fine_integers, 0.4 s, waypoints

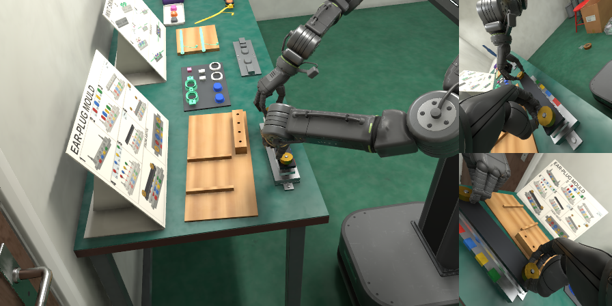R 491 -102 81, 0 1 -100, 98 18 0, 23, tips 10 21 104, 22 56 105, 5 57 104, -8 36 47, -18 35 43. L 505 93 80, 1 0 -100, 11 99 0, 0, tips 6 -37 100, 21 -54 106, 7 -43 102, -8 -36 47, -18 -35 43. Base. Camera 678 887 812, -4 -75 -66, -99 12 -7
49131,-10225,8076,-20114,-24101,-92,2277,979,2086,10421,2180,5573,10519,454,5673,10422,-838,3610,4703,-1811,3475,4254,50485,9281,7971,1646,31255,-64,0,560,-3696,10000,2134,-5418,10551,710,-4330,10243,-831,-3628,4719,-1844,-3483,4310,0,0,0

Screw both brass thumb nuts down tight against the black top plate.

49126,-10234,8185,-20786,-23590,-52,778,2359,5378,9021,1789,4053,10005,417,4438,9897,-848,3632,4696,-1743,3380,4343,49719,9650,7834,1746,31340,23,0,1560,-5810,9007,1713,-3321,9782,412,-3338,9732,-838,-3646,4712,-1818,-3484,4310,-5,14,6
